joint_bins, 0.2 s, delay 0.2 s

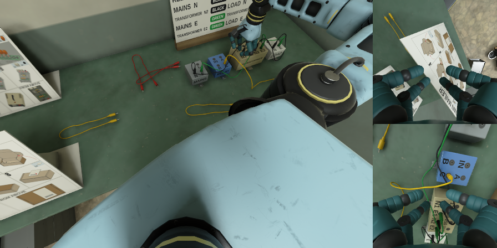R joints 88 102 -95 98 90 -81 3, 349 -559 140, 3 0 -100, 99 -12 3, 33, tips 19 -24 109, 19 24 109, -19 17 131, -19 -17 131. L joints 98 64 -75 97 97 -112 -13, 460 330 328, -1 0 -100, -67 74 0, 32, tips 19 24 109, 19 -24 109, -19 -17 131, -19 17 131. Torso joints 766. Base. Head -40 68. Camera 96 -38 591, 29 -24 -93, -64 -76 0

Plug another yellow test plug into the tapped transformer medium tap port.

124 113 128 93 139 101 57 74 128 128 128 128 128 128 128 128 128 128 128 128 128 128 128 128 128 128 128 73 128 128 128 128 128 128 128 128 128 128 128 128 128 128 128 128 128 128
